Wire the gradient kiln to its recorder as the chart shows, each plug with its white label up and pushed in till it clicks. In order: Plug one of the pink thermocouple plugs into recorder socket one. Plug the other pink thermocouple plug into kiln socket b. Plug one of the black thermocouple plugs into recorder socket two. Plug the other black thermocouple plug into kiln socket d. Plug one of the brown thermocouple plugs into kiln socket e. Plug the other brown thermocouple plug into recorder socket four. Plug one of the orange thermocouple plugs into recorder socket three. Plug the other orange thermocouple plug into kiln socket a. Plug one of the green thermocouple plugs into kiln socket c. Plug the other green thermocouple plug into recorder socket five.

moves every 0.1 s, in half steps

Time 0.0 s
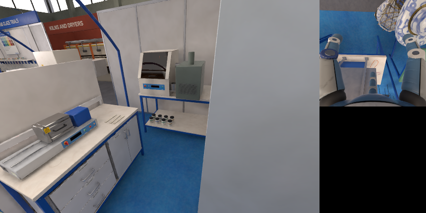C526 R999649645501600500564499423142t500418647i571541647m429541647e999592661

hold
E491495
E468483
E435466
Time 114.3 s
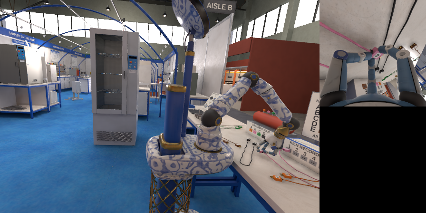C511 R674609474483589543463454581017t500490633i523510646m487503644e633497476

R492450582502530500500e436458527
R488462597502534500500e434462529
R488474603502536500500e436466527
R488484607500538500500e442472528
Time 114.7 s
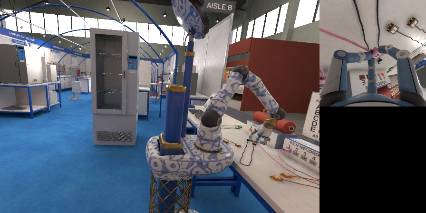C511 R672601493494589545483454587017t500490633i523510646m487503644e620489482

R487490609500538500500e446478526
R485494609502536498500e448484526
R485496609502536498500e452490528
R485496609500536498500e453494530
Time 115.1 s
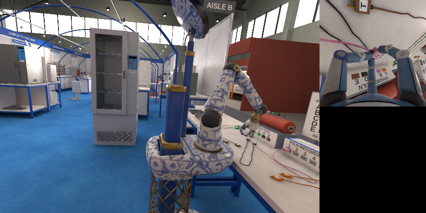C511 R670600516507589545507454589017t500490633i523510646m487503644e609486488

R487496609500536500500e457500535
R487496609502538500500e459506539
R485498611502538498500e456512547
R485498611500536498500
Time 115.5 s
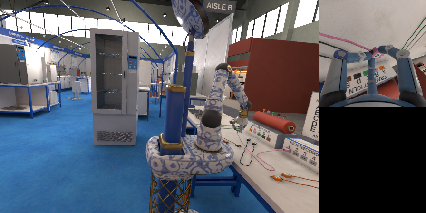C511 R667600539519589541531455584017t500490633i523510646m487503644e599487496

R487498611500536498500
R491498610500536500500
R495498610500538500500e439558586
R510500609500538498500e441578592
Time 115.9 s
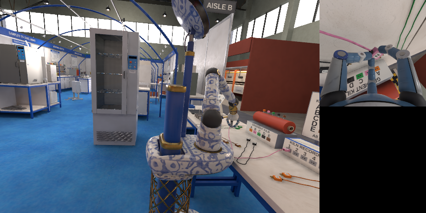C511 R666599562529590533552456573017t500490633i523510646m487503644e588496512

R524502598500536498500e459588585
R554506552500536498500e493580564
R578508500502538498500e521560540
R574508448502538498500e525532516
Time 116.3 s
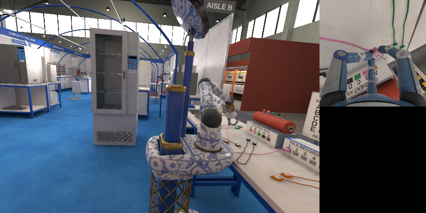C511 R677600574538589524569455556017t500490633i523510646m487503644e585512526

R559508416500536498500e516508503
R547512407500536500500e514506501
R551518416500534500500
R555528444498526500500
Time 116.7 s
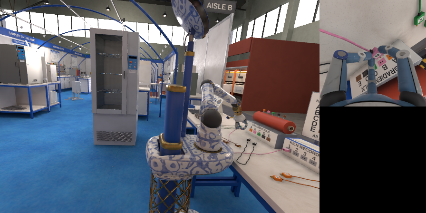C511 R688603556543589513582455536017t500490633i523510646m487503644e589514527

R554530472498518500500
R543526491
R528518498500504498500
R514508501
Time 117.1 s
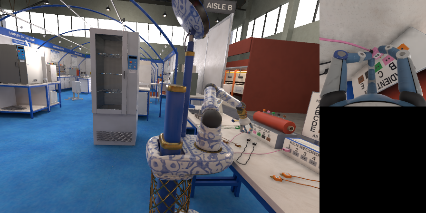C511 R697608552544589509584455530017t500490633i523510646m487503644e597521529

R504502500
hold
hold
hold
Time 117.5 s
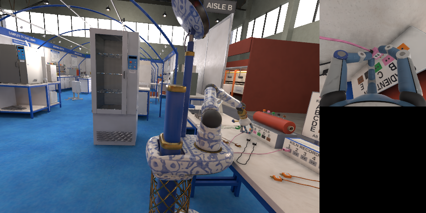C511 R698608552545589509584455529017t500490633i523510646m487503644e597521529

R504498500
R510496501
R512496501500500502500
R510496501
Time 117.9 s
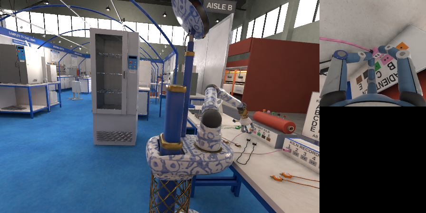C511 R700608552544589509585455530017t500490633i523510646m487503644e598522529

R510498501
R512496501
R512496499
R510496499502502500500
